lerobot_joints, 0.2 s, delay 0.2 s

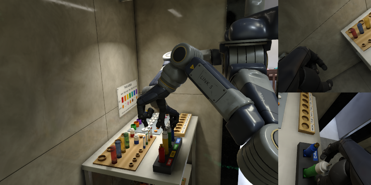R joints 3 84 -112 79 99 -103 -162, 373 -72 136, 0 0 -100, -51 -86 0, 36, tips 15 22 124, 24 72 125, 7 72 125, -10 40 66, -21 39 59. L joints 92 64 -68 140 64 -94 34, 342 278 303, 0 0 -100, -100 1 0, 14, tips 15 -27 124, 15 -67 126, 6 -44 74, -10 -40 66, -21 -39 60. Torso joints 683. Base. Camera 154 843 545, 36 -90 -23, -93 -36 -6
{"right_j1.pos": 2.7, "right_j2.pos": 83.8, "right_j3.pos": -111.9, "right_j4.pos": 79.2, "right_j5.pos": 99.0, "right_j6.pos": -102.7, "right_j7.pos": -162.5, "right_grip.pos": 37, "right_thumb_x.pos": 14.5, "right_thumb_y.pos": 21.5, "right_thumb_z.pos": 124.2, "right_index_x.pos": 24.0, "right_index_y.pos": 72.1, "right_index_z.pos": 125.4, "right_middle_x.pos": 6.8, "right_middle_y.pos": 72.1, "right_middle_z.pos": 125.4, "right_ring_x.pos": -9.7, "right_ring_y.pos": 40.3, "right_ring_z.pos": 66.0, "right_little_x.pos": -20.9, "right_little_y.pos": 38.6, "right_little_z.pos": 59.5, "left_j1.pos": 91.5, "left_j2.pos": 63.8, "left_j3.pos": -68.1, "left_j4.pos": 139.5, "left_j5.pos": 64.0, "left_j6.pos": -93.7, "left_j7.pos": 33.6, "left_grip.pos": 14, "left_thumb_x.pos": 14.8, "left_thumb_y.pos": -26.6, "left_thumb_z.pos": 124.0, "left_index_x.pos": 15.0, "left_index_y.pos": -67.3, "left_index_z.pos": 125.7, "left_middle_x.pos": 6.4, "left_middle_y.pos": -43.5, "left_middle_z.pos": 74.2, "left_ring_x.pos": -9.8, "left_ring_y.pos": -40.4, "left_ring_z.pos": 66.1, "left_little_x.pos": -21.1, "left_little_y.pos": -38.8, "left_little_z.pos": 59.8, "t1.pos": 683.0, "forward.pos": 0.0, "left.pos": 0.0, "turn_left.pos": 0.0}

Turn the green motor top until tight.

{"right_j1.pos": 2.6, "right_j2.pos": 83.7, "right_j3.pos": -111.9, "right_j4.pos": 79.1, "right_j5.pos": 98.9, "right_j6.pos": -102.8, "right_j7.pos": -162.6, "right_grip.pos": 24, "right_thumb_x.pos": 14.6, "right_thumb_y.pos": 27.8, "right_thumb_z.pos": 124.2, "right_index_x.pos": 24.0, "right_index_y.pos": 64.7, "right_index_z.pos": 125.5, "right_middle_x.pos": 6.8, "right_middle_y.pos": 64.7, "right_middle_z.pos": 125.4, "right_ring_x.pos": -9.8, "right_ring_y.pos": 40.3, "right_ring_z.pos": 65.9, "right_little_x.pos": -21.0, "right_little_y.pos": 39.0, "right_little_z.pos": 58.9, "left_j1.pos": 91.6, "left_j2.pos": 63.8, "left_j3.pos": -68.1, "left_j4.pos": 139.5, "left_j5.pos": 64.1, "left_j6.pos": -93.7, "left_j7.pos": 33.5, "left_grip.pos": 14, "left_thumb_x.pos": 14.9, "left_thumb_y.pos": -25.8, "left_thumb_z.pos": 124.0, "left_index_x.pos": 14.9, "left_index_y.pos": -67.0, "left_index_z.pos": 125.6, "left_middle_x.pos": 6.2, "left_middle_y.pos": -43.6, "left_middle_z.pos": 74.2, "left_ring_x.pos": -9.9, "left_ring_y.pos": -40.5, "left_ring_z.pos": 66.1, "left_little_x.pos": -20.9, "left_little_y.pos": -38.7, "left_little_z.pos": 59.8, "t1.pos": 683.0, "forward.pos": 0.1, "left.pos": 0.1, "turn_left.pos": 0.0}
